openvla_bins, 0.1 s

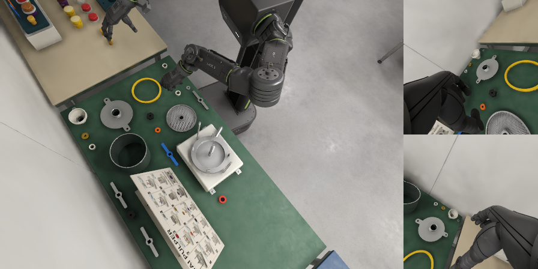R -288 -363 825, -7 35 93, -90 39 -22, 81, tips 13 -10 103, 18 89 104, 3 89 105, -11 90 102, -24 88 86. L -127 -206 971, -7 36 93, 94 -28 18, 17, tips 14 -18 91, 14 -59 92, 5 -37 62, -8 -34 55, -18 -33 50. Base. Camera 1844, 7 -36 -93

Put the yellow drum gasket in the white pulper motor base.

128 128 128 128 128 128 255 128 128 128 128 128 128 128 128 128 128 128 128 128 128 128 121 124 144 127 129 131 55 128 128 128 128 128 128 128 128 128 128 128 128 128 128 128 128 128 128
